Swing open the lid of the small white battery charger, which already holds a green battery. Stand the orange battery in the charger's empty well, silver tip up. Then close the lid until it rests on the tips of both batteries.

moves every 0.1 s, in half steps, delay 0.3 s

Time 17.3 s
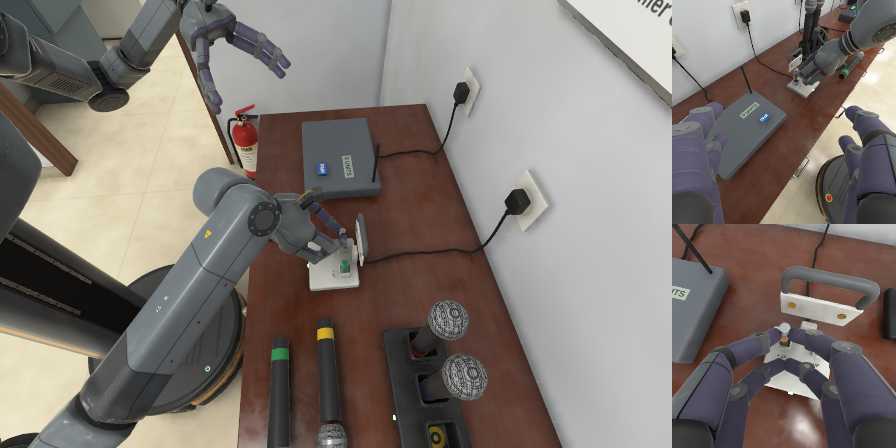C558 R494646332557580518534498406006t522489676i522514677m478507675r478493675e404615230 L452600402556561443428502431151t522588676i522412676m478412676r478588676e335629447

R501506497t500511495i500483492m500482491r500518491
Rt500513494i500481491m500479490r500521490
Rt500514493i500478489m500477488r500523488
Rt500515492i500477488m500475487r500525487
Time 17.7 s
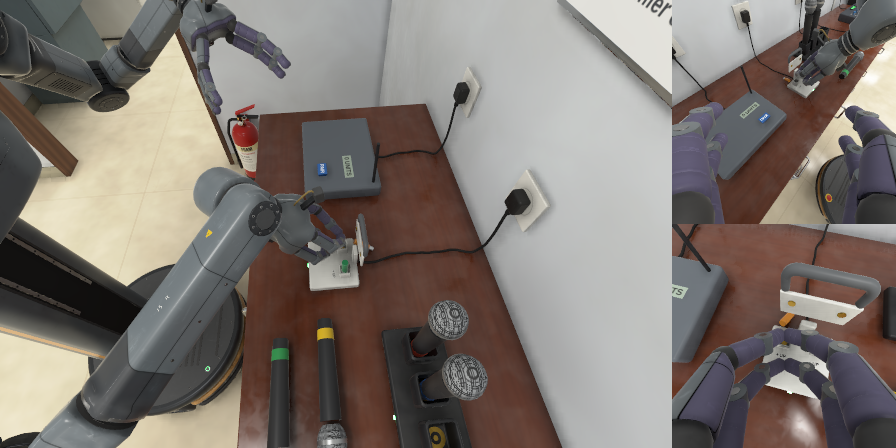C558 R494647332556581517534497406000t522494675i522508674m478507675r478493675e404615231 L452600402556561443428502431151t522588676i522412676m478412676r478588676e335629447

Rt500511494i500483491m500482490r500519490
R500500500t500504498i500492497m500491496r500509496
Rt500498500i500501500m500499499r500501499
Rm500499499
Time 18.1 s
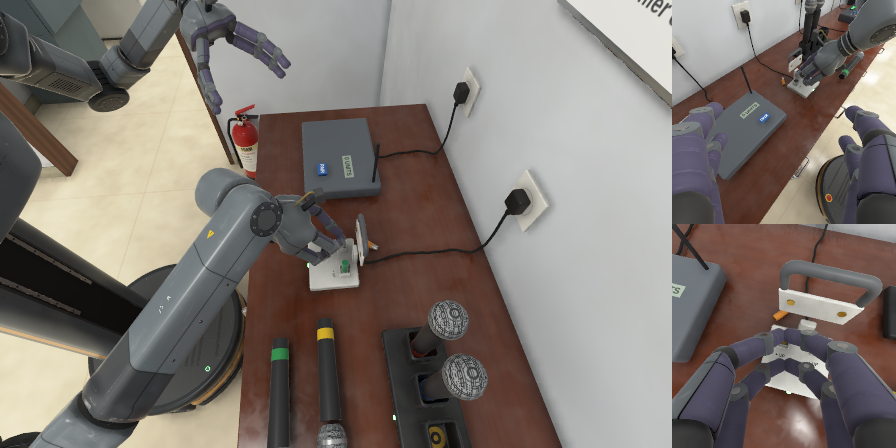C558 R495647332556581517534497406000t522494674i522507674m478507675r478494675e404615231 L452600402556561443428502431151t522588676i522412676m478412676r478588676e335629447

Rr500501499
R497498499501502502500t500499500i500501500m500499499r500500499 L505500497t500495500i500505500m500505500r500495500
R492496498502504503500t500495500i500505500m500505500r500495500 L517502490501500502500
R485490495505508509500t500490501i500509501m500511501r500489501 L536506479504500502500t500496500i500505500m500505500r500495500
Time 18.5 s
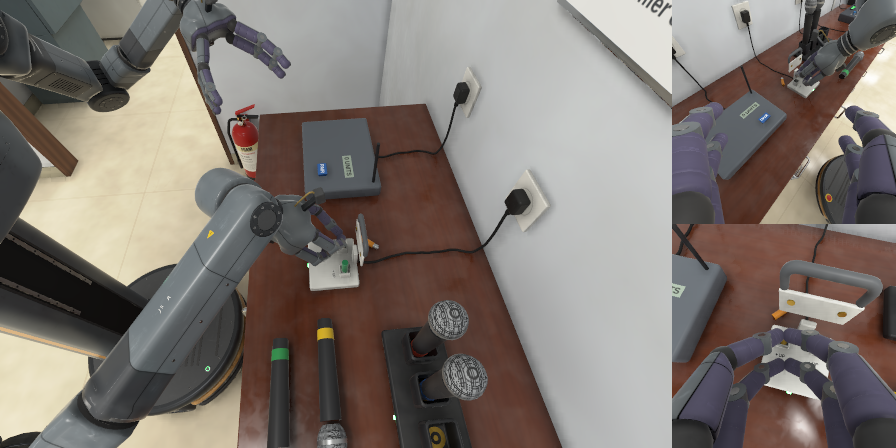C558 R495647332556581517534497406000t522491675i522509675m478508675r478492675e404615231 L452600402556561443428502431151t522588676i522412676m478412676r478588676e335629447

R477484493509514516500t500490501i500510501m500512501r500489501 L558510464505500504500t500499501i500503501m500503501r500497501
R471480489513518518500m500508501 L577512453506500506500t500490503i500516504m500516504r500484504e580476518
R467478487515520521500t500498500 L586514449506500506500t500499501i500503501m500503501r500497501e595478507
R466480485514522524500i500501500m500501500r500499500 L590514447506500506500t500492501i500513502m500513502r500487502e599480495
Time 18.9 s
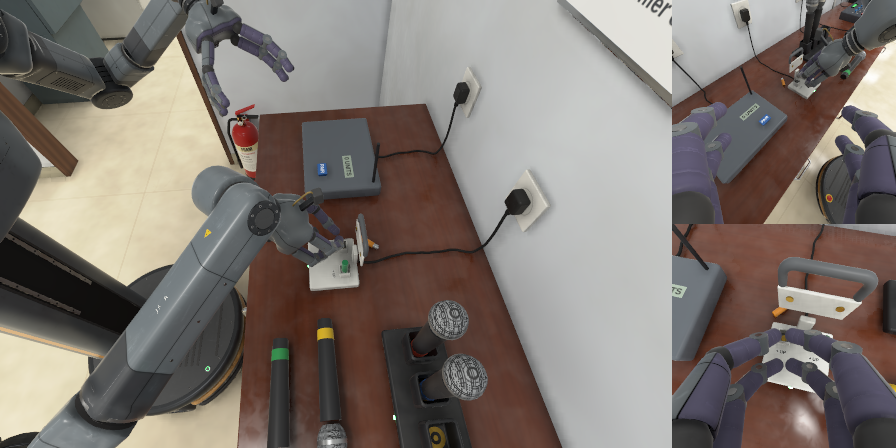C558 R492645331553583517529501404012t522484675i522515675m478515675r478485675e404615230 L458601399555562444428502431145t522582676i522418676m478418676r478582676e343625451

R468482482514522524500m500499500 L590514444506500506500t500503498i500493497m500493497r500507497e600482481
R472486477515522521500m500499500 L590514444506500506500t500497500i500503500m500503500r500497500e600484469
R477488472515522521500t500501500i500499500r500501500 L590514444506500506500t500505498i500491497m500491497r500509497e597486459
R478492467514522524500 L592514443508500505500e593484452
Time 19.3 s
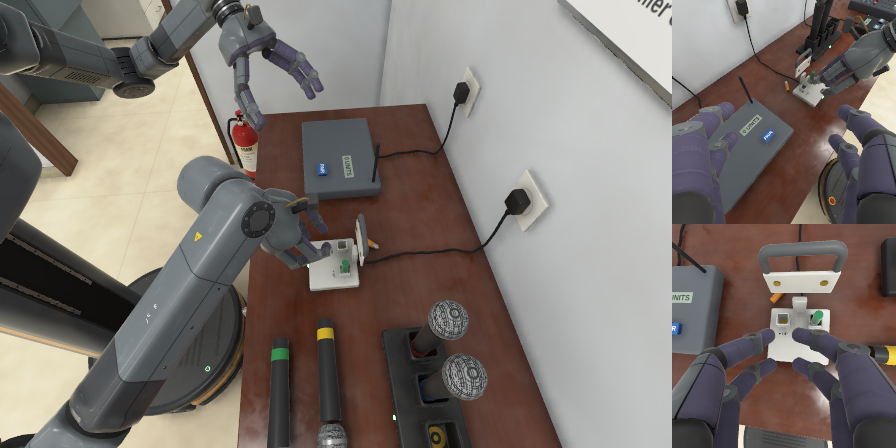C558 R484641328542589519512516402020t522480676i522520676m478520676r478480676e402616230 L477604388551568447427501432128t522576678i522429679m478429679r478571679e365621450

R481492465514522524500 L592514443508500505500e588480448
R483496464514522524500 L589514443506500506500e586476445
R484496461515522521500 L589514443506500506500i500499500m500499500e581472441
R485498458515520521500 L592514443508498505500r500501500e576466436
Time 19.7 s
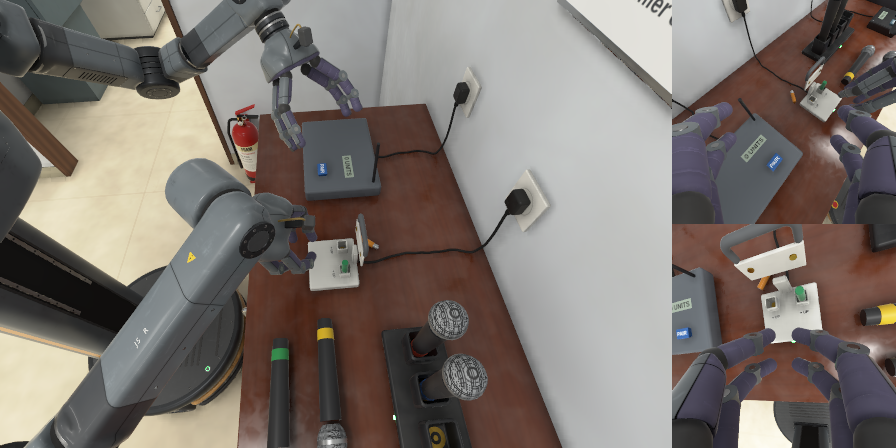C558 R479639323531592523494526404019t522481676i522519676m478519676r478481676e400616228 L495608377547573450427501432138t522579676i522422676m478422676r478578676e381618443

R486498457516520523500 L591514442508498505500e573460434
R487498459514522524500 L587520442506500503500e567458433
R486498457513522522500 L583528444505500504500e559458431
R487500459513520522500 L573544450505500504500
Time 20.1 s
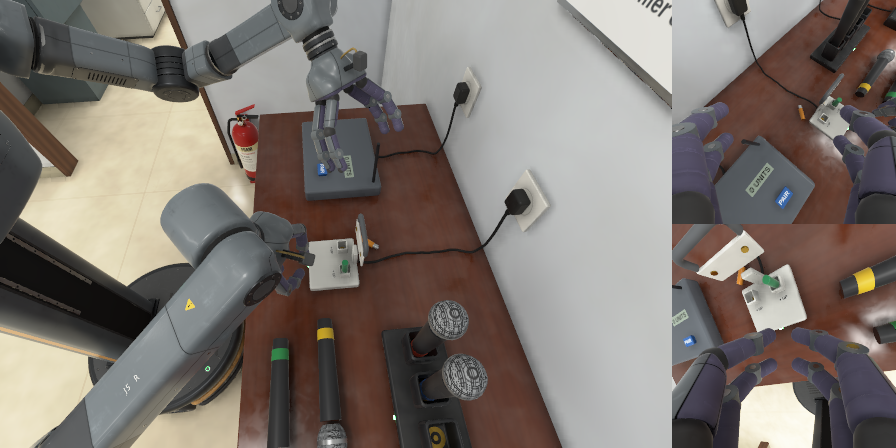C558 R474638313518593531470535411019t522481676i522519676m478519676r478481676e393618223 L518612364542579455426500432142t522581676i522420676m478420676r478580676e404608426

R488500463512520521500 L557562455504500502500
R489500469509516516500 L534576464503498501500
R492500479506510510500 L514584476
R495498491504504507500 L500586484
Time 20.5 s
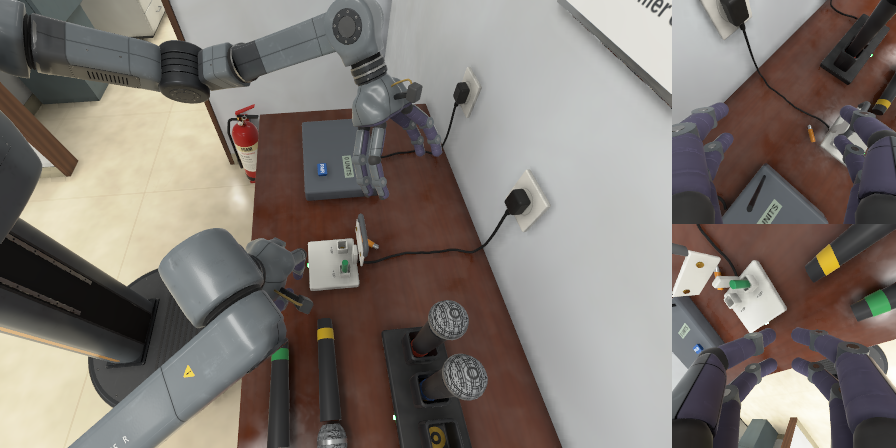C558 R471638304508592539450537422019t522481676i522519676m478519676r478481676e388619219 L535620353537582458426499433142t522581676i522420676m478420676r478581676e415600412

L496582489e483536487
R501500502500500500500 L496572489
L493560488
L495544491
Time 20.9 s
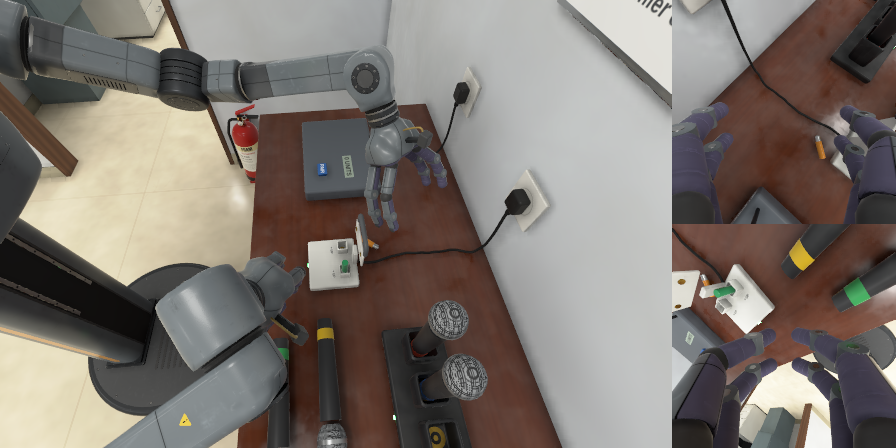C558 R470637300504590543442537427019t522481676i522519676m478519676r478481676e386619218 L538638348537583459426500432142t522581676i522420676m478420676r478581676e413605408

L495528496
L497514499
hold
L500500500
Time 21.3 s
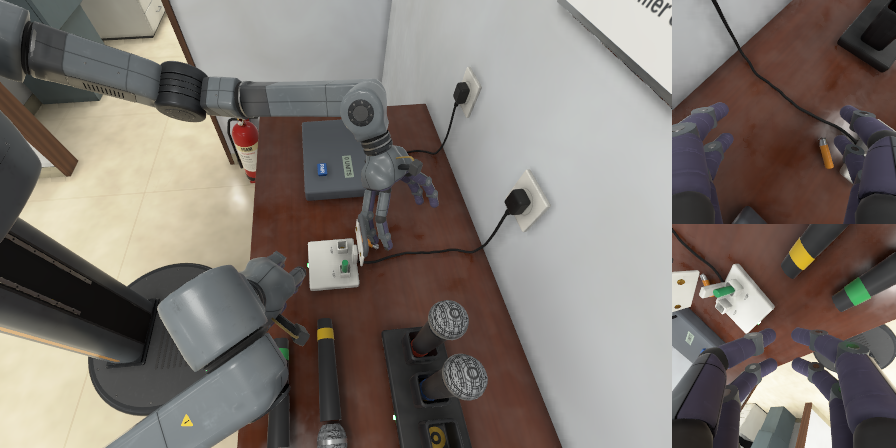C558 R470637300504590543442537427019t522481676i522519676m478519676r478481676e386619218 L537650346538583459426500432142t522581676i522420676m478420676r478581676e412608407

hold
hold
L498502501
L496506500
L491514501
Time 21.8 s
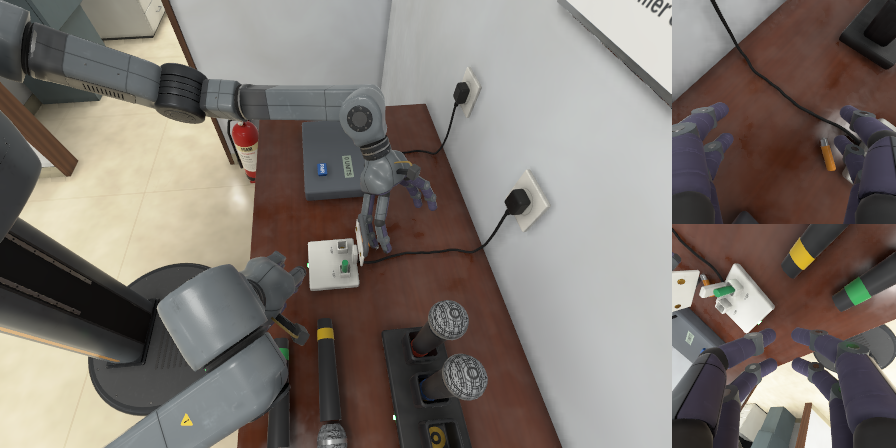C558 R470637300504590543442537427019t522481676i522519676m478519676r478481676e386619218 L536652346538583459426500432142t522581676i522420676m478420676r478581676e411609407

L489518502
L489518502
L488516500
L488514500
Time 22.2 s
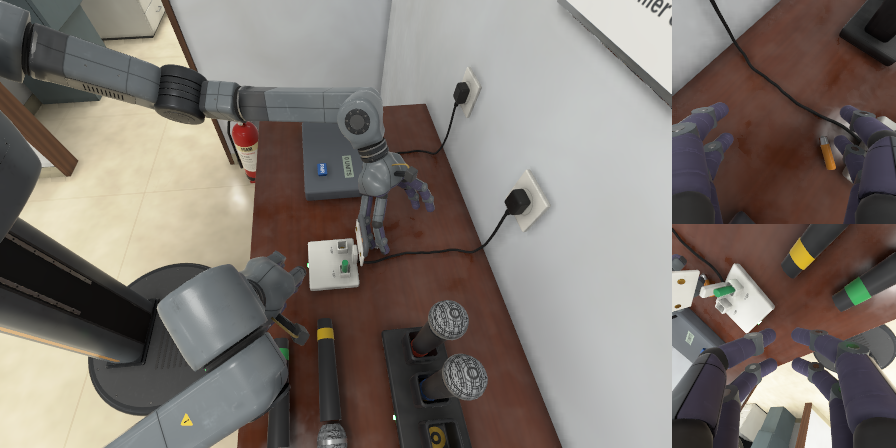C558 R470637300504590543442537427019t522481676i522519676m478519676r478481676e386619218 L535654346538583459427500432142t522581676i522420676m478420676r478581676e410610408

L489510502
L493506500
L496506500
hold
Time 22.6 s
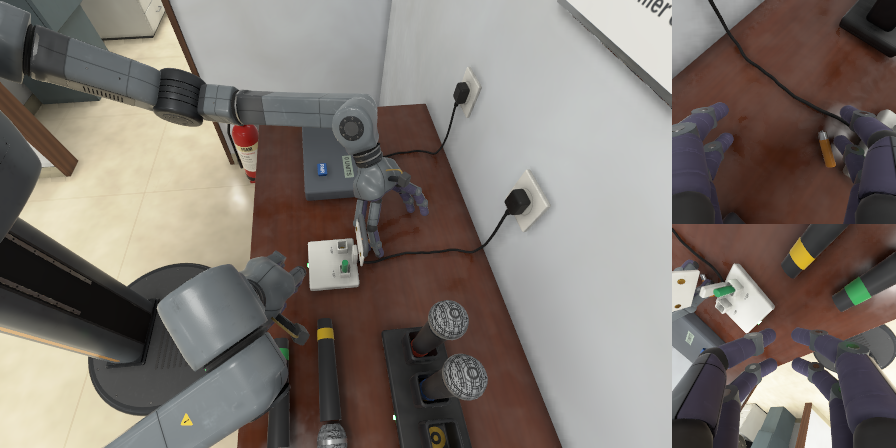C558 R470637300504590543442537427019t522481676i522519676m478519676r478481676e386619218 L533657346538583459426500432142t522581676i522420676m478420676r478581676e408612409

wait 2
L498498501t500491500i500509500m500509500r500491500
Lt500487500i500513500m500513500r500487500
L498500501i500512500m500512500r500487500
L498500501t500494500i500512500m500512500r500487500
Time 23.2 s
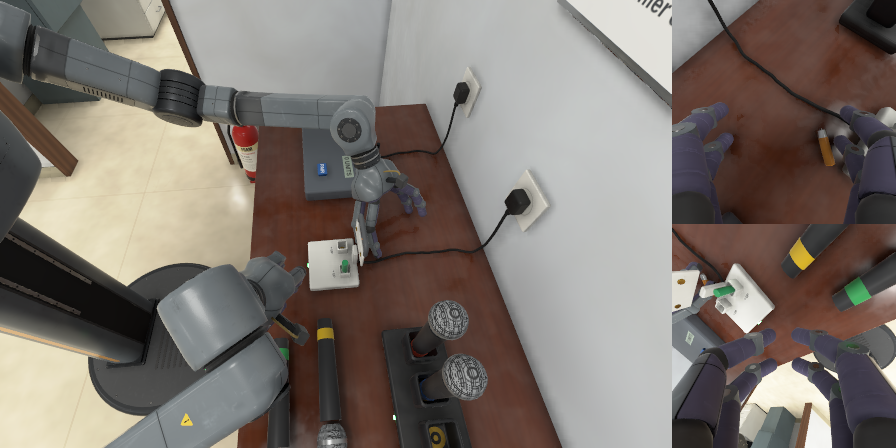C558 R470637300504590543442537427019t522481676i522519676m478519676r478481676e386619218 L532658346538583459426500432142t522581676i522420676m478420676r478581676e407613409

L499500503t500496500i500513500m500513500r500487500
L498500504500498500500t500496500i500512500m500512500r500487500
Lt500493500i500512500m500512500r500487500
L498498501500498500500t500492500i500512500m500512500r500487500
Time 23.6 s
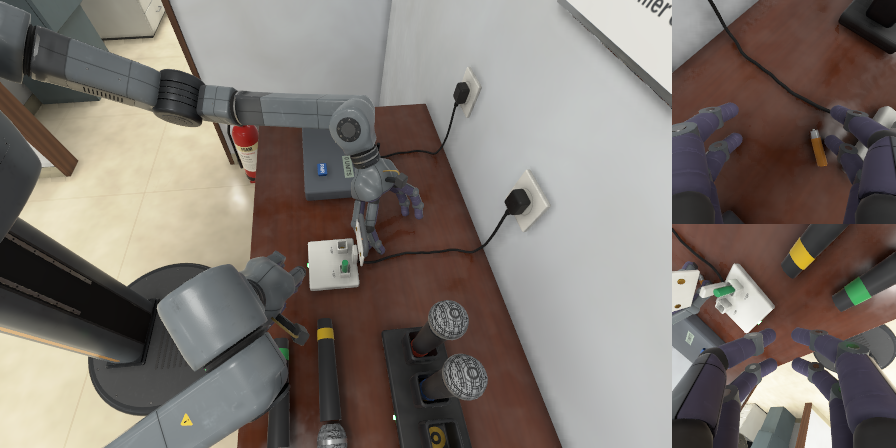C558 R470637300504590543442537427019t522481676i522519676m478519676r478481676e386619218 L532658346538583459426500432115t522568676i522434676m478434676r478566676e407614410

L498498501t500491500i500512500m500512500r500488500
L497500502499498498500t500490500i500512500m500512500r500488500
L497500502499496498500t500490500i500512500m500512500r500488500
Lt500489500i500512500m500512500r500488500
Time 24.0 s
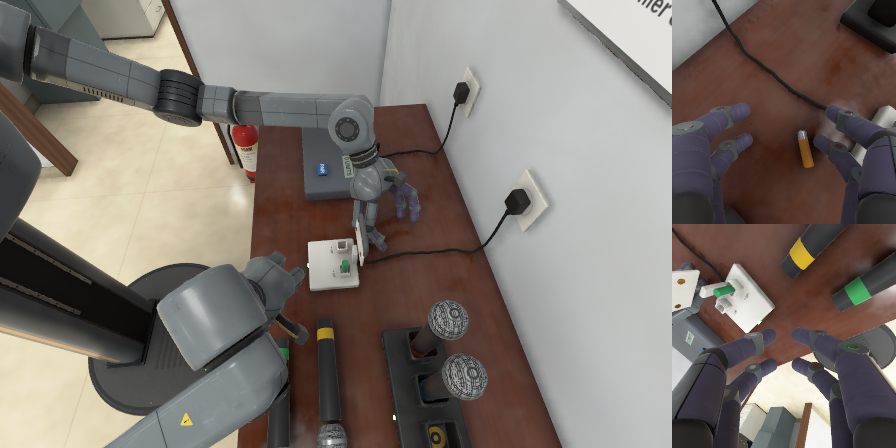C558 R470637300504590543442537427019t522481676i522519676m478519676r478481676e386619218 L531658347539583459427500431092t522560676i522449676m478449676r478550676e407614410

L498498501500498500500t500488500i500512500m500512500r500488500
L497500502500496500500t500488500i500512500m500512500r500488500
Lt500488500i500511500m500511500r500490500
L498500504500498500500t500488500i500505500m500505500r500495500
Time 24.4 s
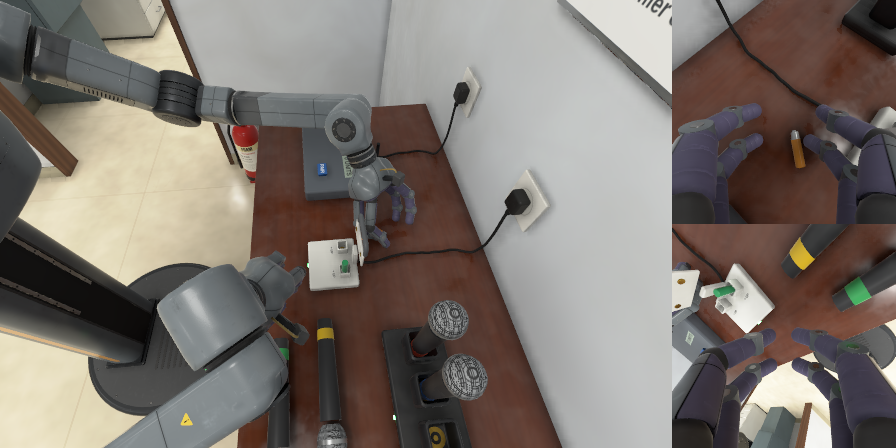C558 R470637300504590543442537427019t522481676i522519676m478519676r478481676e386619218 L531658347540582460429500430061t522545676i522465676m478465676r478534676e406615411

L498500504500496500500t500488500i500504500m500504500r500497500e495510499
L497500502500496500500t500499500i500503500m500503500r500497500
L497500499499496498500t500497499i500509498m500509498r500492498
L498498501499496498500t500499500i500501500m500501500r500499500
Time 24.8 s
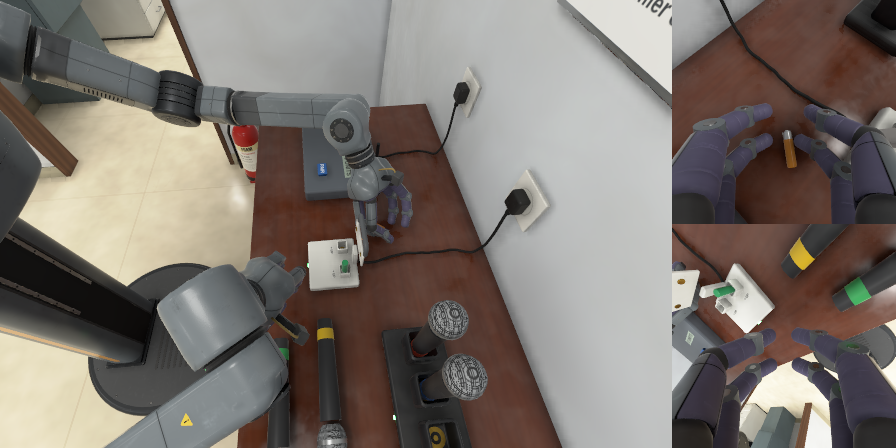C558 R470637300504590543442537427019t522481676i522519676m478519676r478481676e386619218 L530658348541582461431500428034t522530676i522476676m478476676r478523676e405616412

L497500502t500493498i500504498m500504498r500496498
L498500504500496500500t500498500i500496501m500496501r500504501
Li500501500m500501500r500500501
L497500499500496500500t500497500i500505499m500505499r500495499
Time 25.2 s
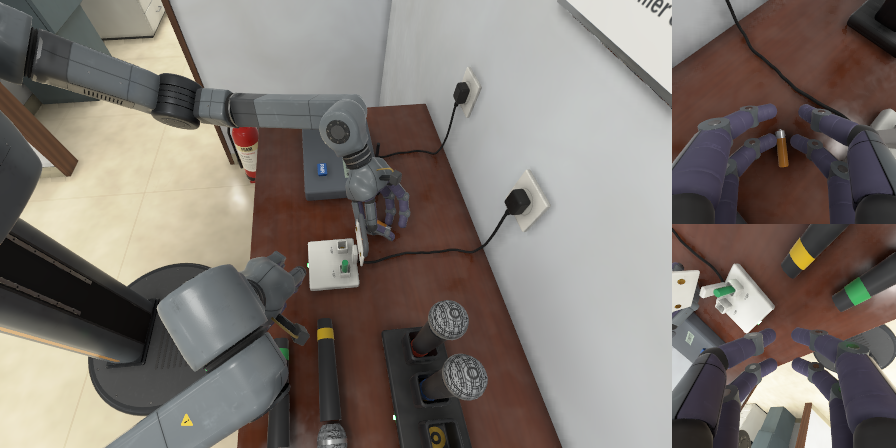C558 R470637300504590543442537427019t522481676i522519676m478519676r478481676e386619218 L530658348543582461433500426025t522526676i522481675m478481675r478519675e403618412

Lt500500501i500500501m500500501r500499500
L497498499499496498500t500499501i500496501m500496501r500504501
L498498501
L497500502500498500500
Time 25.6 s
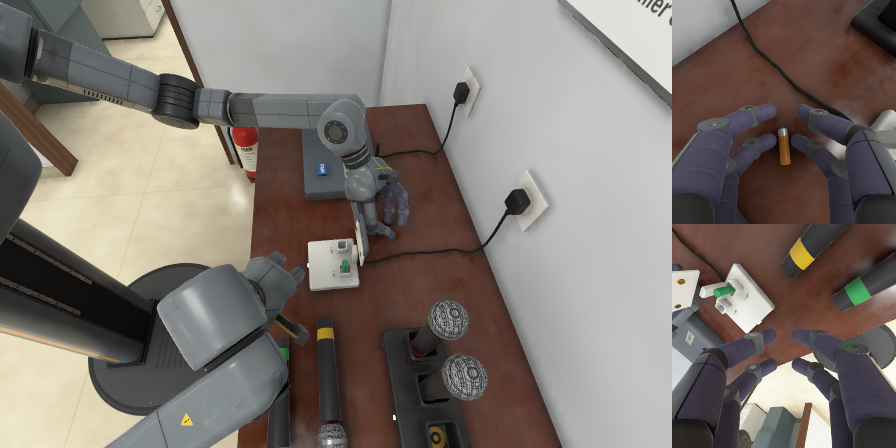C558 R470637300504590543442537427019t522481676i522519676m478519676r478481676e386619218 L529658348544582463435500424020t522522675i522483675m478483675r478517675e403618413

L498500501500496500500
L497500499
L497498499500498500500
L498500501500496500500
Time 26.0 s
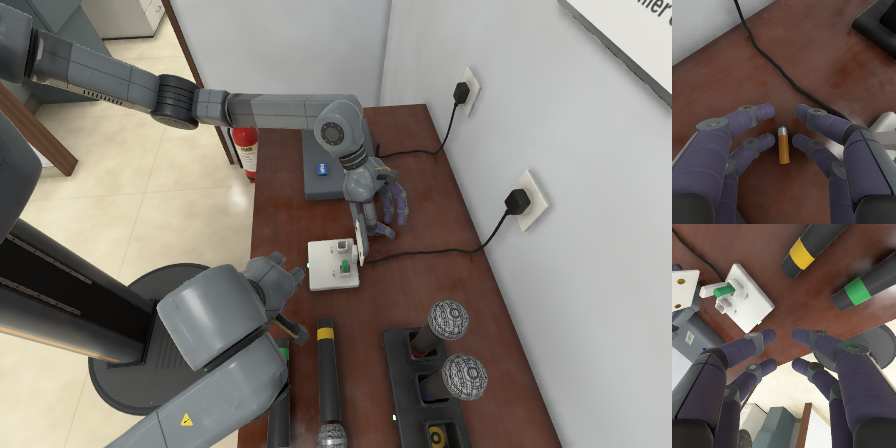C558 R470637300504590543442537427019t522481676i522519676m478519676r478481676e386619218 L529658348545581464437500422025t522522676i522478676m478478676r478522676e402619414

L498500501
L497500499498498501500
hold
L497500499499498498500
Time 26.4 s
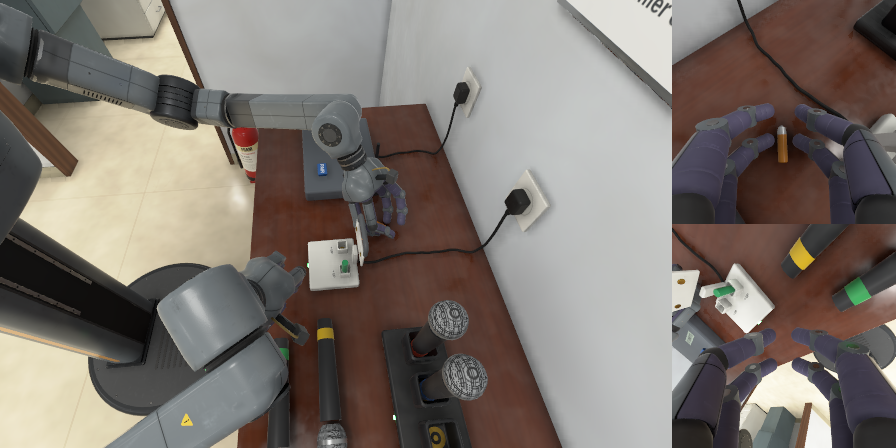C558 R470637300504590543442537427019t522481676i522519676m478519676r478481676e386619218 L529658348546581465439500421025t522522676i522478676m478478676r478522676e401619414

hold
L498500501500498500500
L500498500
L499500498
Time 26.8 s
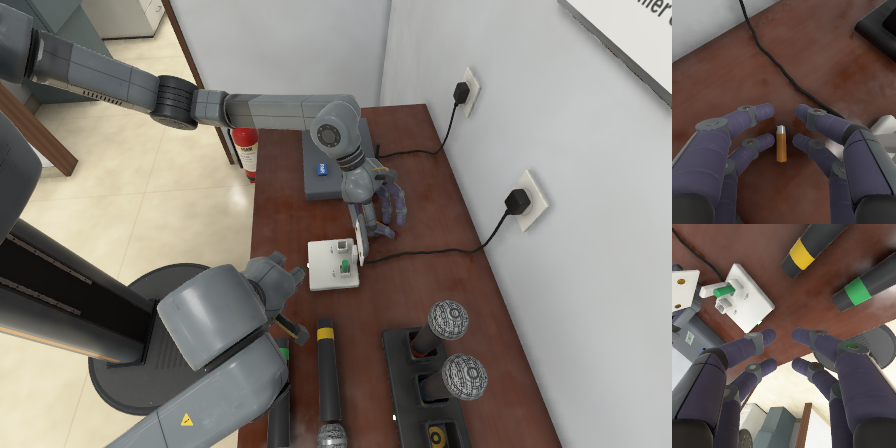C558 R470637300504590543442537427019t522481676i522519676m478519676r478481676e386619218 L528658348547581465440500420025t522522676i522478676m478478676r478522676e401620414

hold
L497500499
hold
hold
